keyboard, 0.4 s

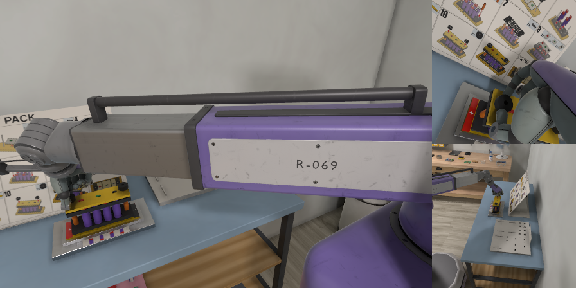R -349 392 509, -3 100 -4, -25 3 97, 4, tips 17 30 104, 20 65 106, 7 33 70, -8 29 64, -17 31 56. Base. Camera 1317, 0 42 91, 100 0 0

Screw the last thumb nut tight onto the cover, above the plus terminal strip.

> a1 s2 e48 x4
